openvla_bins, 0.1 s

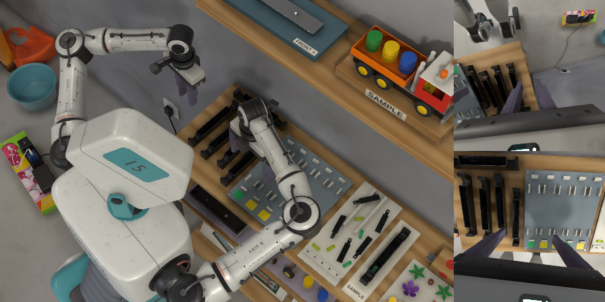R 70 35 1873, 2 50 86, 66 64 -39, 128. L -114 -160 1952, 2 50 86, -65 -65 39, 36. Base. Camera 1734, -2 -50 -86

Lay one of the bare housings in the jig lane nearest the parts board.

129 128 128 128 128 128 255 128 128 128 128 128 128 72 133 128 134
